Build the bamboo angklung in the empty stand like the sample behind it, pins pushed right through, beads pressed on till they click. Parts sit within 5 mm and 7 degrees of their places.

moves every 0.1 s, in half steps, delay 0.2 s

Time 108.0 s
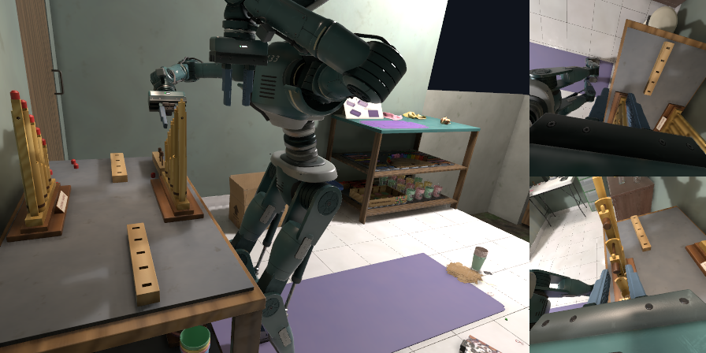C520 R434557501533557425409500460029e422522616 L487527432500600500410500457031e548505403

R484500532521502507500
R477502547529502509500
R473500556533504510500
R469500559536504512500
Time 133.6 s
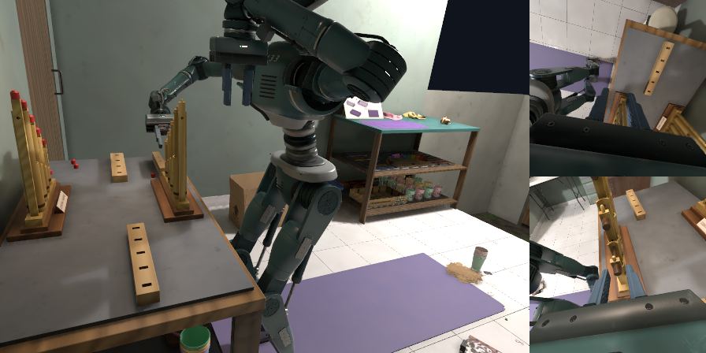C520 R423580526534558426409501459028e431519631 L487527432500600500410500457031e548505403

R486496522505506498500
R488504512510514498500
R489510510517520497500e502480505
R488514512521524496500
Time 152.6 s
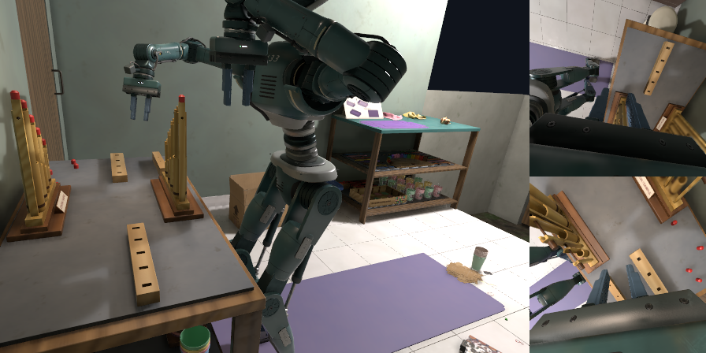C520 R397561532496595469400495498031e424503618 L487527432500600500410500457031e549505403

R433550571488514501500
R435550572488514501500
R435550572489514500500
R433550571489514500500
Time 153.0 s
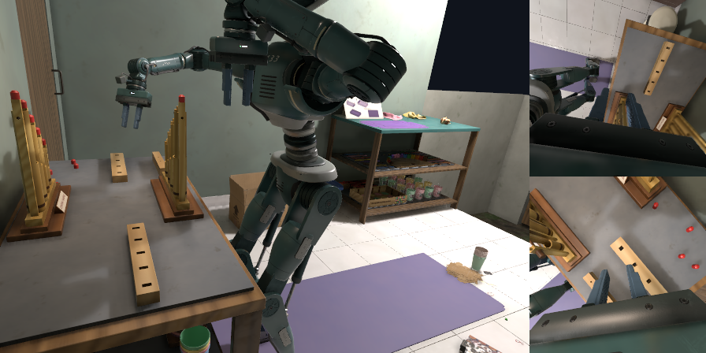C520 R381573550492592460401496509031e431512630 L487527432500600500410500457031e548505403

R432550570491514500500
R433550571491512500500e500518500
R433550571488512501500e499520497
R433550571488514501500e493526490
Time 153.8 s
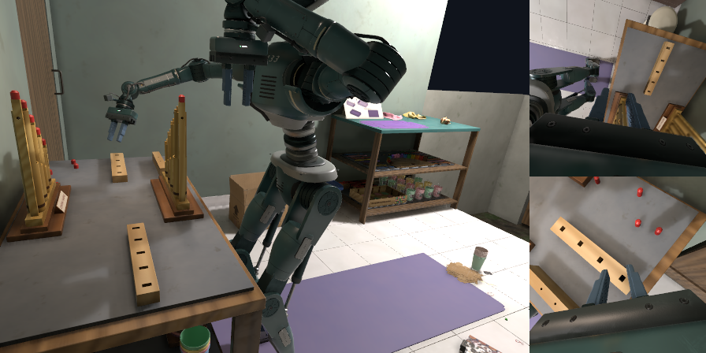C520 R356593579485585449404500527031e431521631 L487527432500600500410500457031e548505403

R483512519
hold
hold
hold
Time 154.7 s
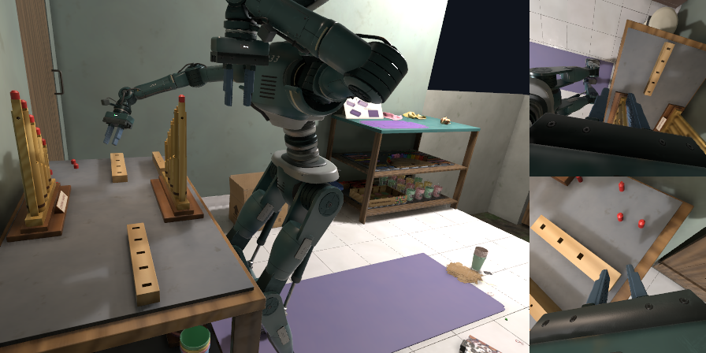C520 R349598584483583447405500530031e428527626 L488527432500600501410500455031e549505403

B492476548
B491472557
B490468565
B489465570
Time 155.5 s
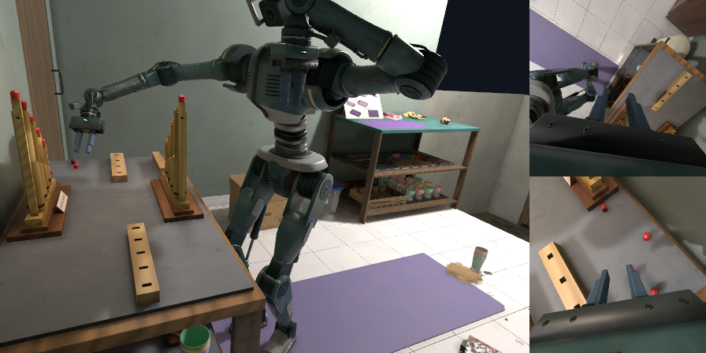C520 R338598547502583444400500497031e401527614 L519527449499600500430500428031e584505439

B489465570
B490468565
B491471558
B492476550
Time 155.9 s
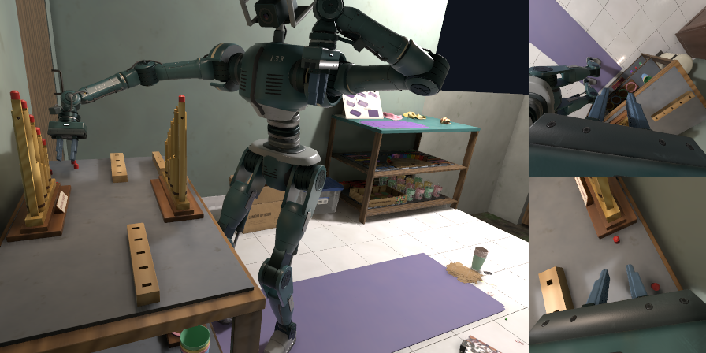C520 R338598522514583446403500476031e384527600 L536527465499600500447500415031e602505470

B493480540
B495486530
B497491518
hold
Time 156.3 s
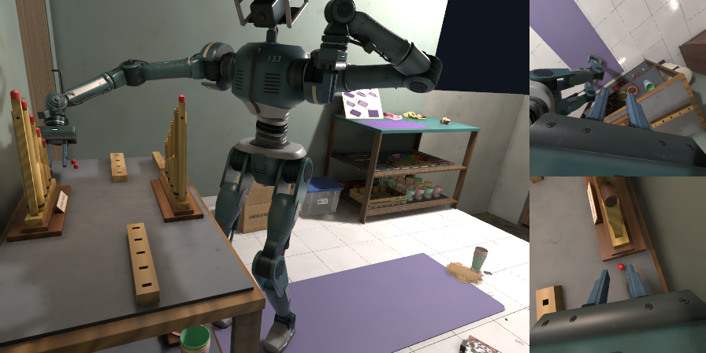C520 R340598506521583448407500462031e375527589 L544527478499600500460500409031e609505493

hold
hold
hold
hold
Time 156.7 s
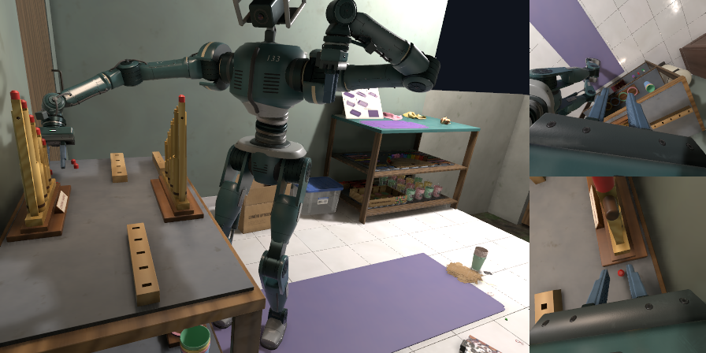C520 R341598503522583449408500461031e373526586 L545527479499600500461500408031e611505498

R501514488500498500503
R502530479
R503538483
R501538497
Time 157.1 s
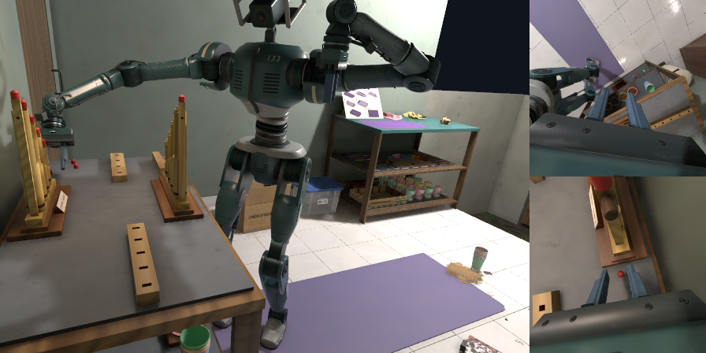C520 R341599502522583449408500460034e373527585 L545527479499600500461500408031e610505498

R501524502
R500508500500498500500
hold
hold
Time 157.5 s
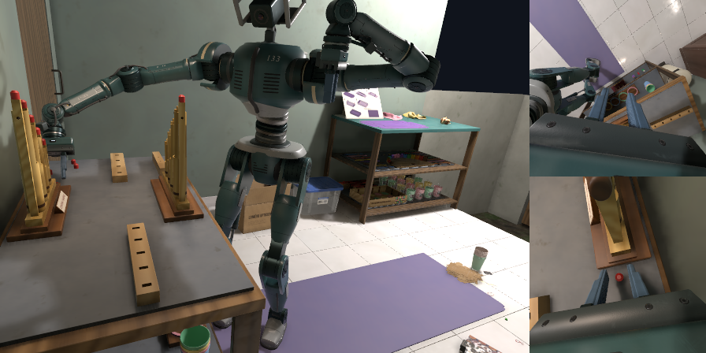C520 R341606500523583449409500459034e375532581 L545527479499600500461500408031e611505498

R501514502
R501526502
R503530501
R503524501
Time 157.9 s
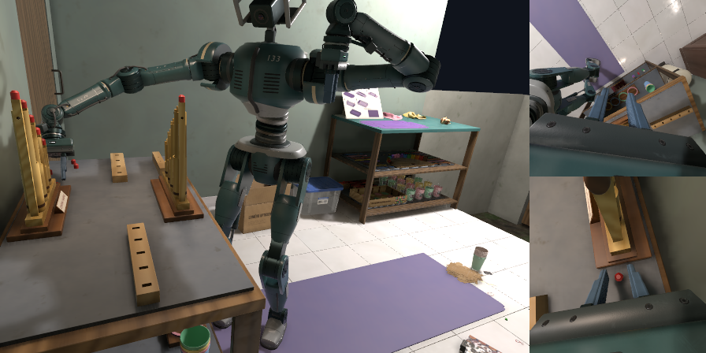C520 R341608501523583449409500459034e375532580 L545527479499600500461500408031e611505498

R501514502
hold
hold
R500500500500500500466
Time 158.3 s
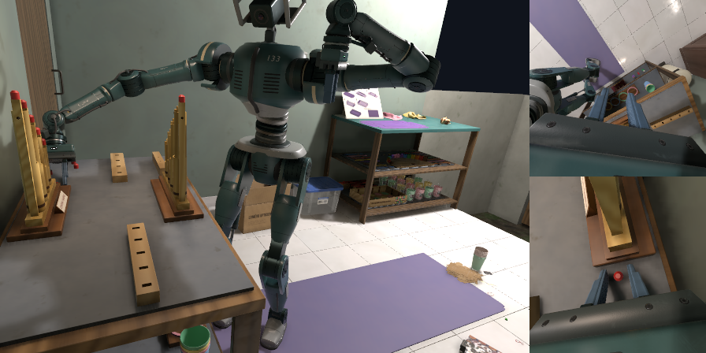C520 R342612501523583449409500459034e376535578 L545527479499600500461500408031e611505498

hold
hold
hold
hold
hold
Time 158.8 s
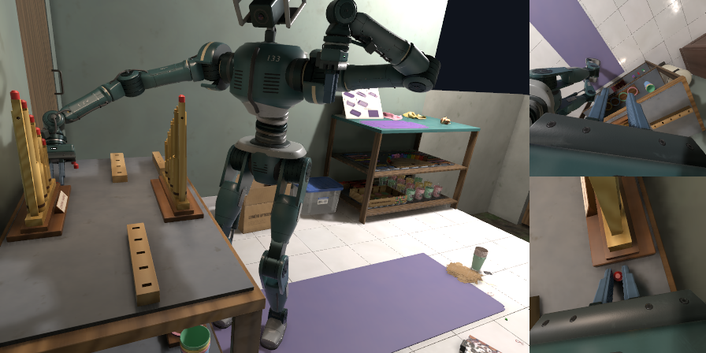C520 R342611501523583449409500459015e376535578 L545527479499600500461500408031e611505498

R500496500
R502474499
R507450497
R528428494
R553418491
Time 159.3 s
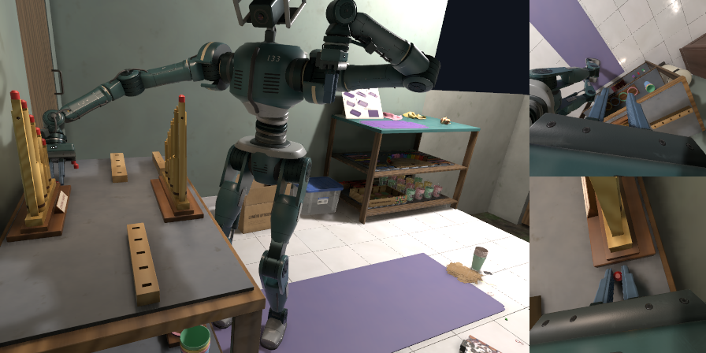C520 R342610501523583449409500459015e376534580 L545527479499600500461500408031e611505498

R574418488
R586424485
R589428484
R589428484e496462520
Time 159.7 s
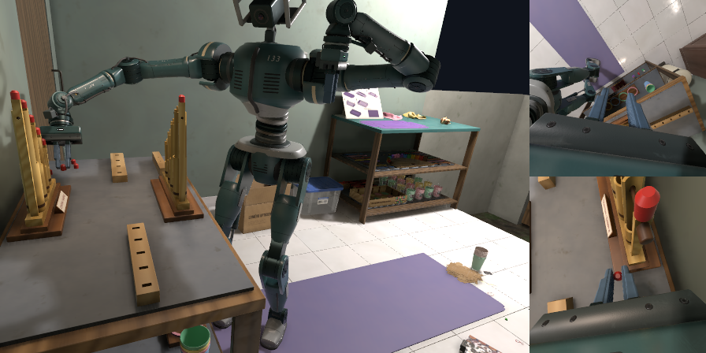C520 R351594499522583449409500459015e372524590 L545527479499600500461500408031e611505498

R589428484
R588428482
R587428483
R587428483
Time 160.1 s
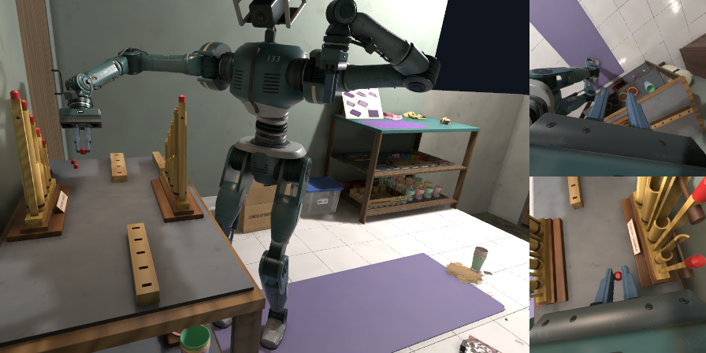C520 R370578495522583449409499459015e371516595 L545527479500600500461500408031e610505498

R585426483
R584426482
R586428481
R588430480e507462466
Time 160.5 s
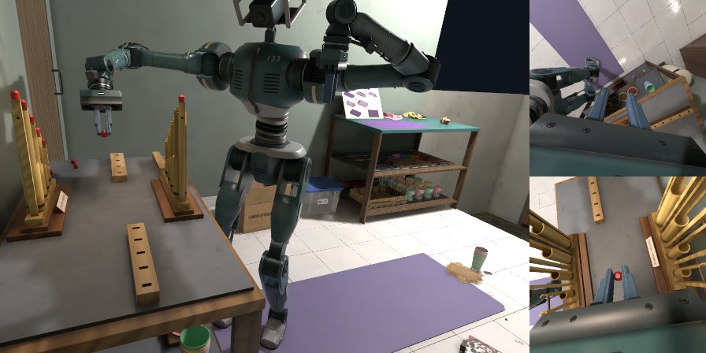C520 R388563491522583448409499460015e371511594 L545527479500600500461500408031e610505498

R588434480
R590438481
R595444481
R599448481
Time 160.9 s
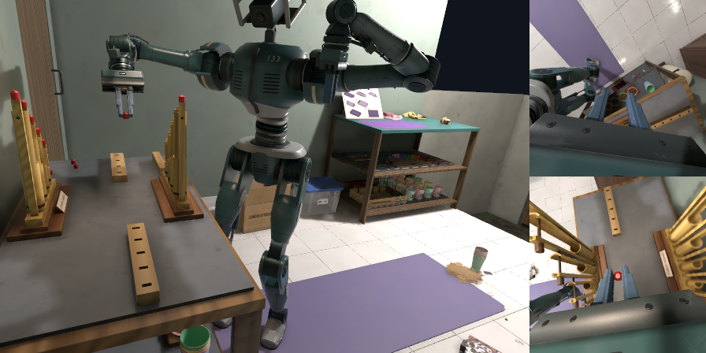C520 R407547486522583448408499460015e373503587 L545527479500600500461500408031e610505498

R601452480
R597458482500500500500e532456439
R583468484
R565482488
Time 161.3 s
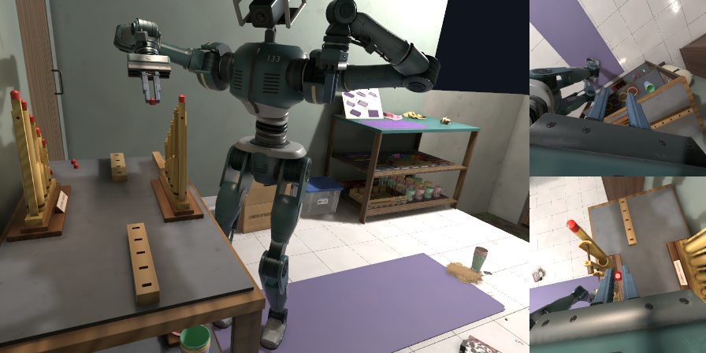C520 R428536482522582448408499460015e377496575 L545527479500600500461500408031e610505498

R538506492
R516522497
R504520500
hold
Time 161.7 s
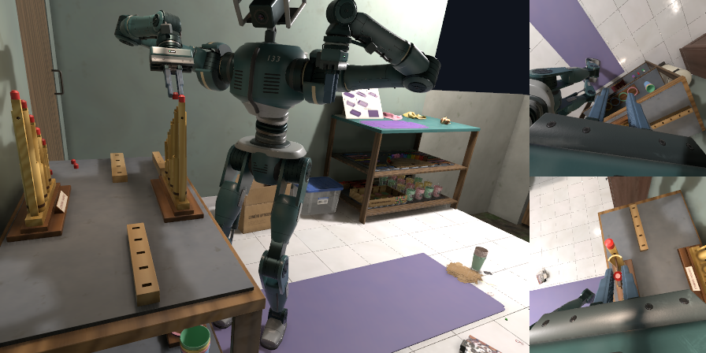C520 R442532479522582448408499460015e382490566 L545527479499600500461500408031e610505498

R500502500
hold
hold
hold
hold
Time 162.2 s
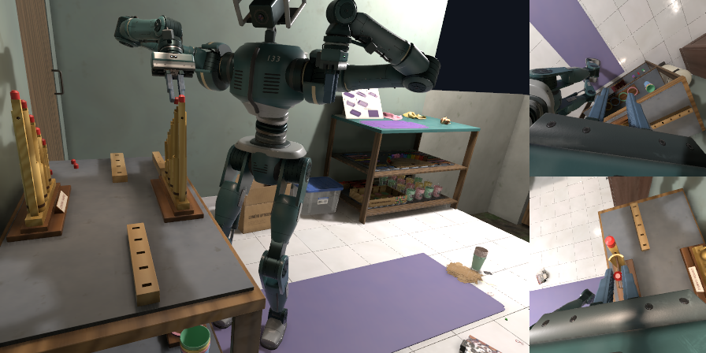C520 R442535479522582448408499460015e382491565 L545527479499600500461500408031e610505498

R499502503
R500506504
R499508503
R500510500
R500510500
R500510500503500501500
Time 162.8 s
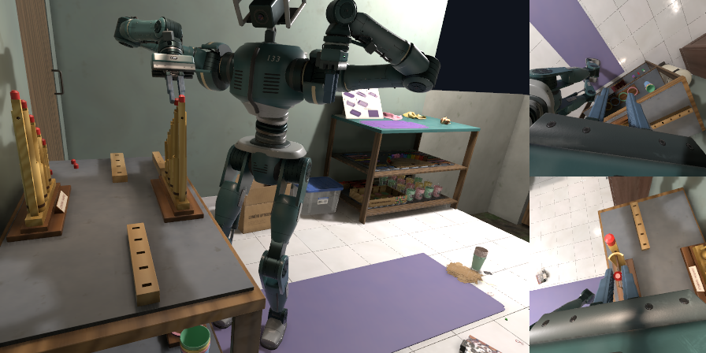C520 R442536480522582448408499460015e382491566 L545527479499600500461500408031e610505498

R500510500505500502500
R500512500505500502500
R500512500503500503500
R501514502
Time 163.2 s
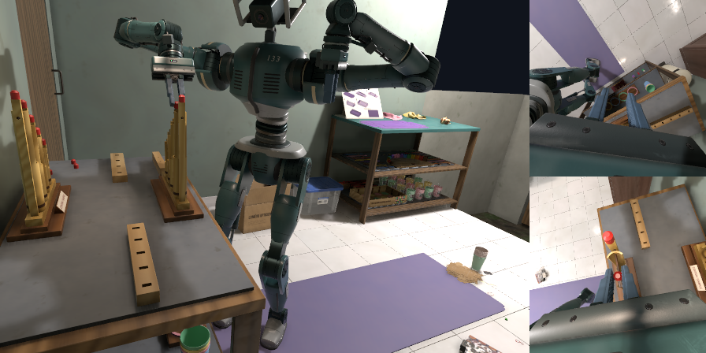C520 R442538480521583449408499460015e382492565 L545527479499600500461500408031e610505498

R500518500
R498518501
R498518501
hold
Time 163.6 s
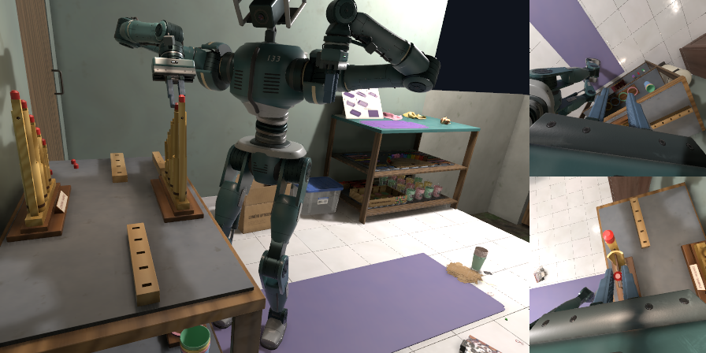C520 R442538479521584449408499460015e382492564 L545527480499600500461500408031e610505498

hold
R500506500
R500494500
R500492500
hold
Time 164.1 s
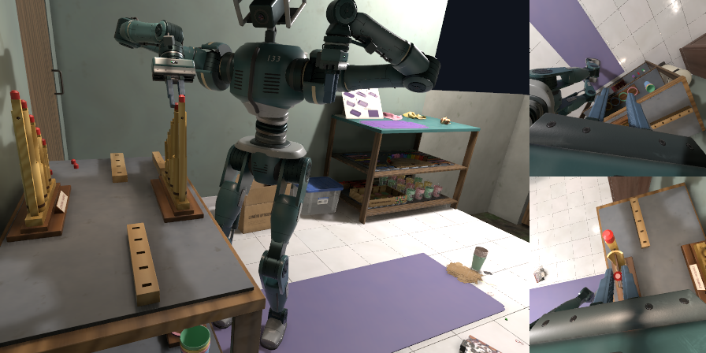C520 R442538480521584450408499460015e382492564 L545527480499600500461500408031e611505498

hold
hold
R500504500
R500508500
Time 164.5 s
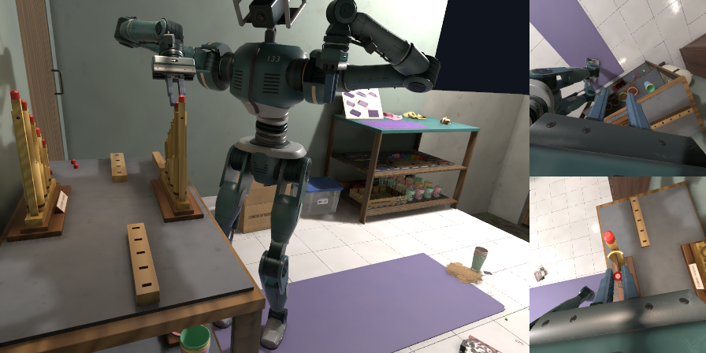C520 R442537480520584450408499460015e382492564 L545527479499600500461500408031e610505498

R500508500
R500504500502500499516
hold
R500502500
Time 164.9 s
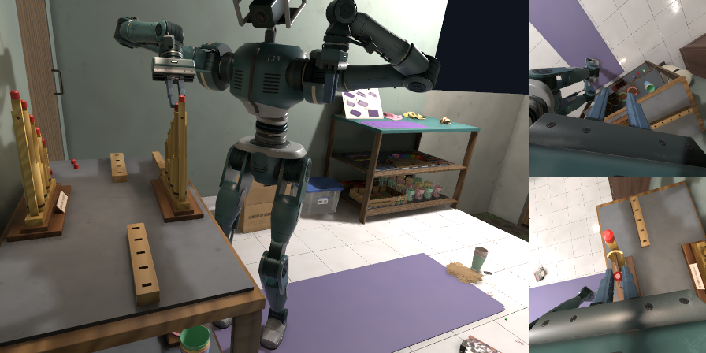C520 R442538480520584450408499460015e382492564 L545527479499600500461500408031e610505498

hold
R500496500
R498478501
R496460502500500500503e503478507
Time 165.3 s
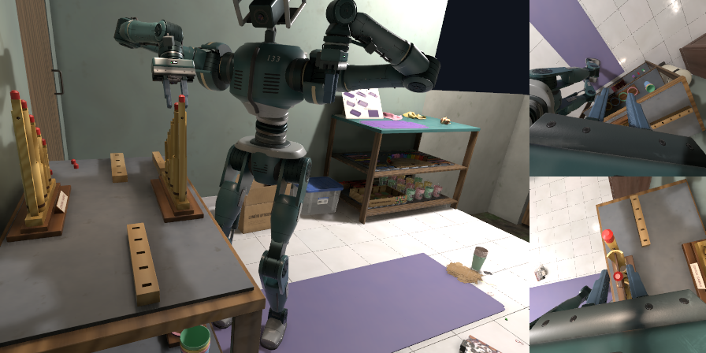C520 R442539480521585451408499460031e382492564 L545527479499600500461500408031e610505498

R488460508501500502500
R480474514502498504500
R463496521504496505500
R450514529510494507500
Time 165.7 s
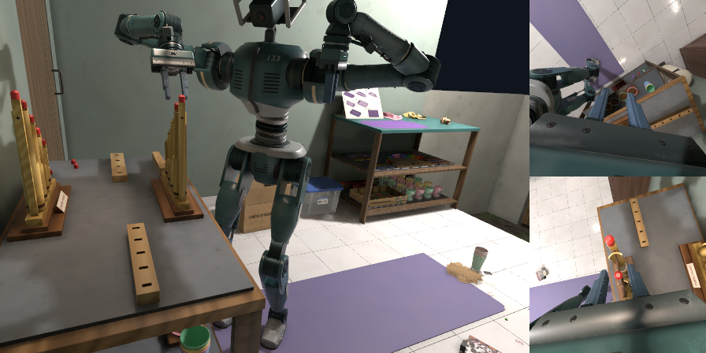C520 R441532480520585451408499460034e383489565 L545527479499600500461500408031e611505498

R432530540513492509500
R420538547514490511500
R413542551515490513500
R409542552515490513500e482520552
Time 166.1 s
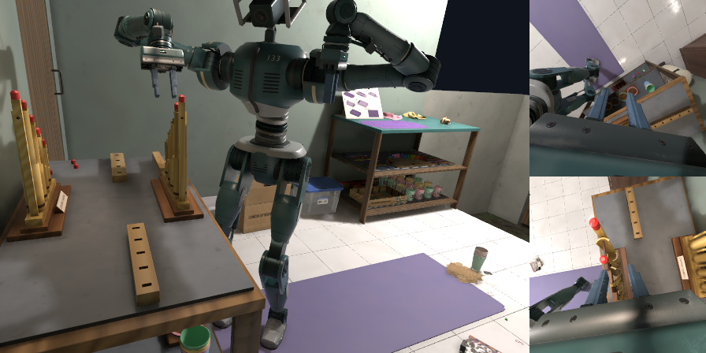C520 R431534487518589457410497456034e379491572 L545527479499600500461500408031e611505498

R410546548515490513500e485518549
R411546545515490513500
R409550541517490512500
R408554540517490512500
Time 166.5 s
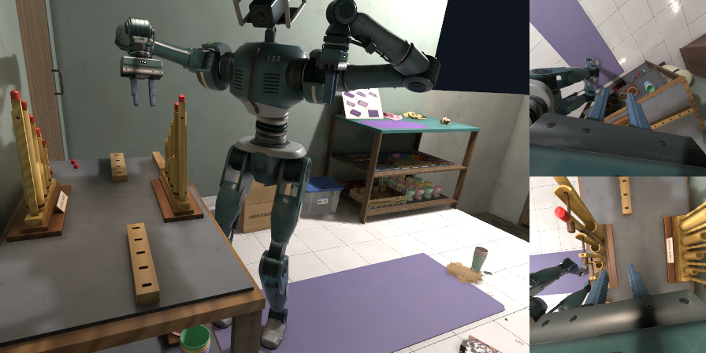C520 R412543498513594469414495449034e375497583 L545527479499600500461500408031e611505498

R410556534515490513500
R412558533515490513500
R411558532515490513500
R410558530515490513500e498512510
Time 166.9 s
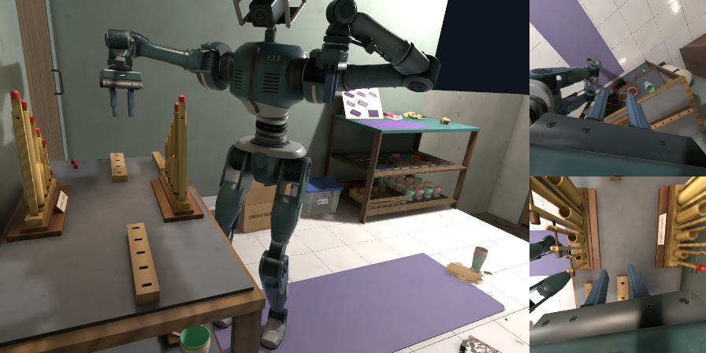C520 R393555506506598481419494442034e372502590 L545527479499600500461500408031e611505498

R409560528515492513500e499508503
R410558525514492511500
R409558528515490513500
R409558528515490513500
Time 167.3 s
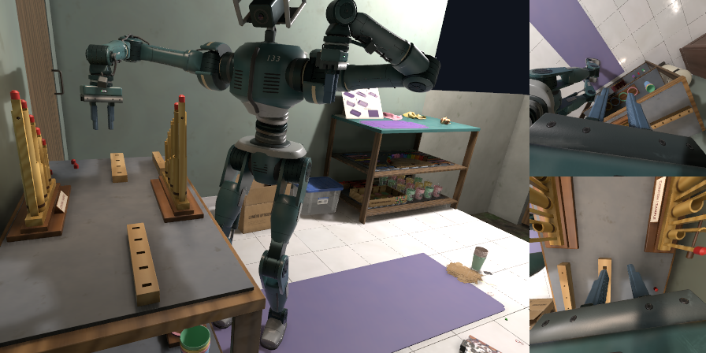C520 R374567513499600492424494436034e372505592 L545527479499600500461500408031e611505498

R409558528516490515500
R409558526516490515500
R409556526515490513500
R409556526515490513500
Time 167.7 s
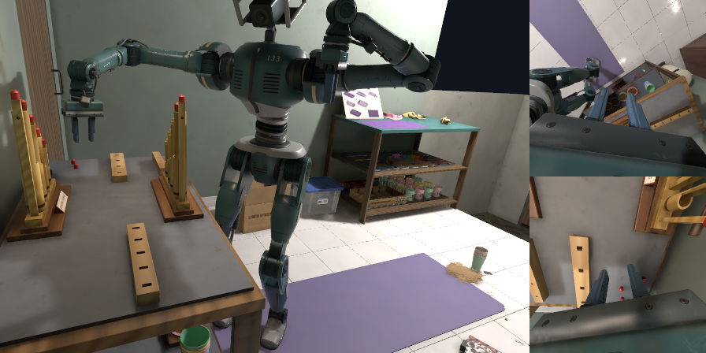C520 R354580520490599503429495429034e372509590 L545527479499600500461500408031e611505498

R408558529515490513500e505518463
R409556528515490513500
R416550523512490512500
R428546520511492510500
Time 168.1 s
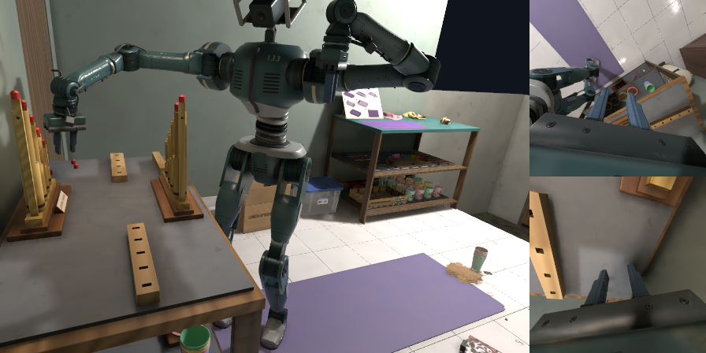C520 R334592526480597514435498424034e372513584 L545527479499600500461500408031e611505498

R449534514508494507500
R468522508505496506500
R482520504
R490524502
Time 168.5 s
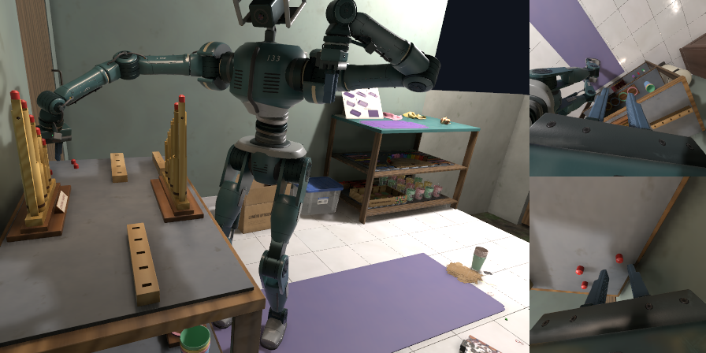C520 R319601531473594521440501420034e374520575 L545527479499600500461500408031e611505498

R496516500
hold
R502500499
hold
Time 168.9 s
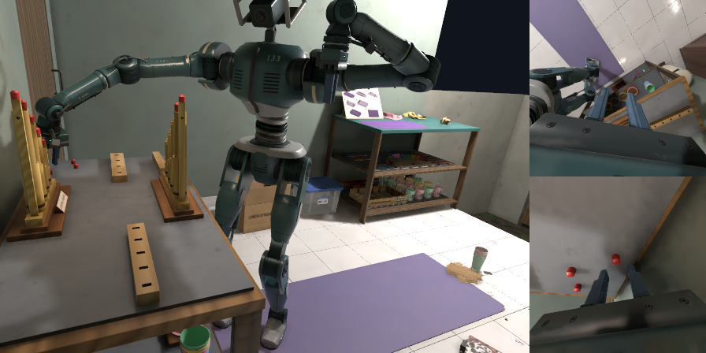C520 R316605532471593522441501419034e375523573 L545527479499600500461500408031e611505498

R500502500
R500512500
R502524499
R500528500
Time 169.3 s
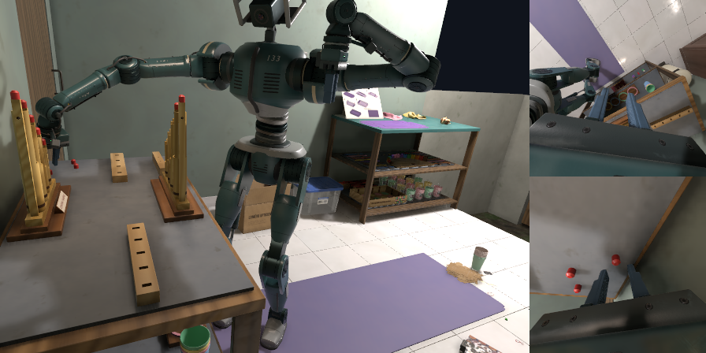C520 R316605532471593522441500419034e375523573 L545527479499600500461500408031e611505498

R500524500
R500514500
hold
R500500500
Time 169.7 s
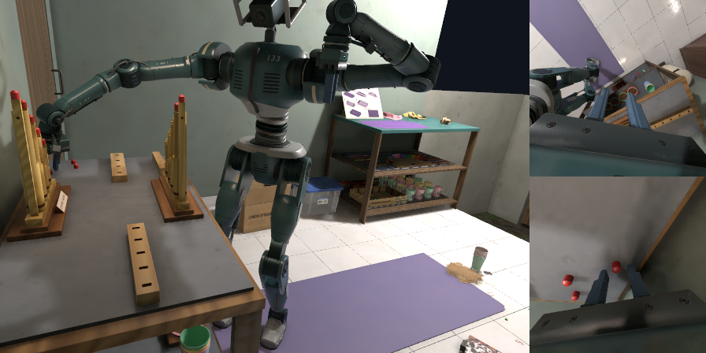C520 R317610532471593522441500419034e376526571 L545527479499600500461500408031e611505498

R501500502500500500466
hold
hold
hold
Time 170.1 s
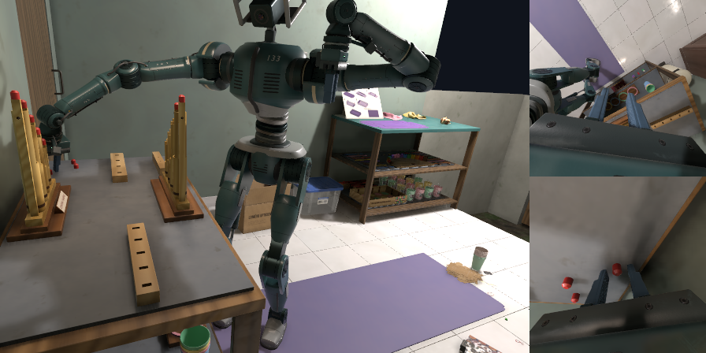C520 R317611531471593522441500419031e377527571 L545527479499600500461500408031e611505498

hold
hold
R500498500
R502486499
R505472498
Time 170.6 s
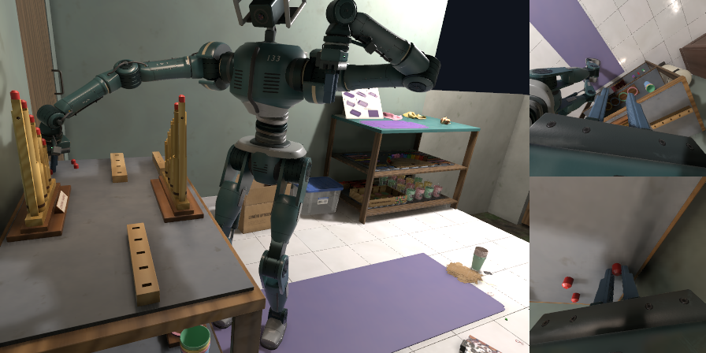C520 R317611532471593522441500419015e377527571 L545527479499600500461500408031e611505498

R515470495500504500500
R528474494500508500500
R550468488500514500500
R568456485500518500500
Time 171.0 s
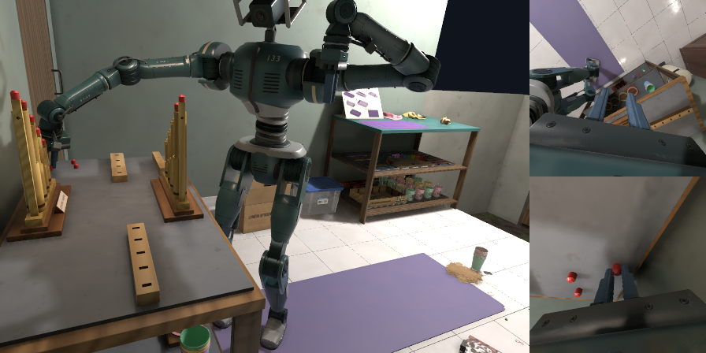C520 R318606531471593522440500420015e375523573 L545527479499600500461500408031e611505498

R581448481500520500500
R588444480500522500500
R589442479502524499500e501464502
R591442478501524497500e503464497
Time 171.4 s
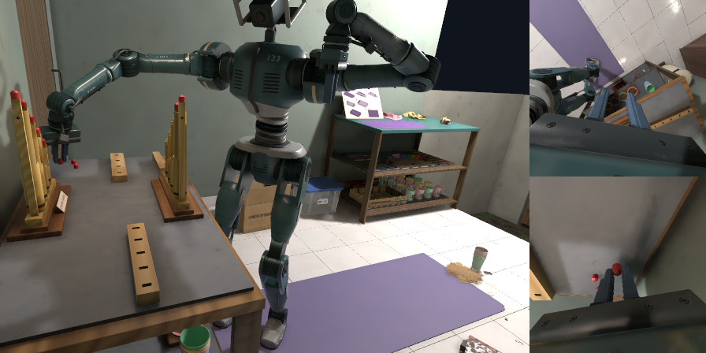C520 R331598528473593524431499428015e374516577 L545527479499600500461500408031e611505498

R592444476501522497500
R590444476502520499500
R590444476500522500500
R592446476500526500500
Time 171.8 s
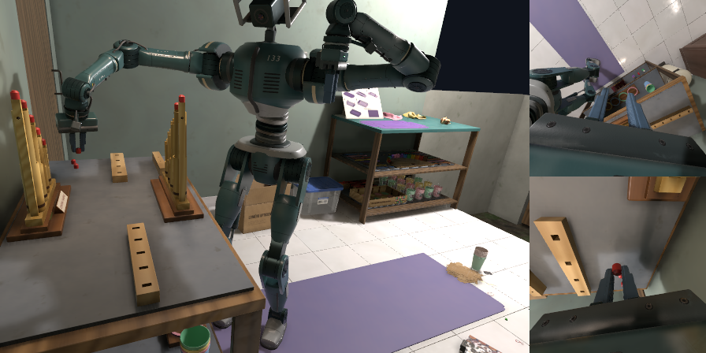C520 R351586523478593528420499440015e374509577 L545527479499600500461500408031e611505498

R592446476501526497500
R590446476501526497500
R590446476500524500500e516472468
R592446476500524500500e520470462
